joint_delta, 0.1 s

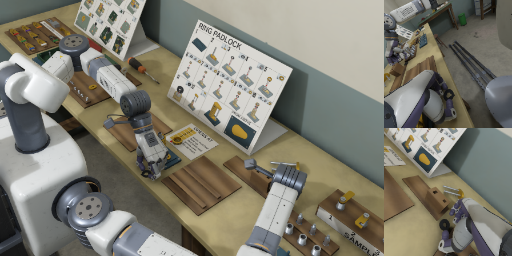R joints 100 78 -96 101 99 -56 5, 544 -364 17, -6 15 -99, 94 34 0, 25, tips 16 19 106, 16 74 107, 7 44 75, -10 40 66, -21 39 60. L joints 98 31 -96 123 104 -47 0, 335 -42 -5, -16 0 -99, 1 100 0, 14, tips 17 -26 106, 18 -66 107, 6 -43 73, -10 -40 65, -21 -39 59. Torso joints 514. Base. Camera -173 -817 952, 51 57 -64, 76 -65 1

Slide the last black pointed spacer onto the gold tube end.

R500500500500500500500499t499500500i500500500m500500500r500500500l500500500 L508501511500514490500486t501497500i501505499m500500498r500500498l501500497 B500500500
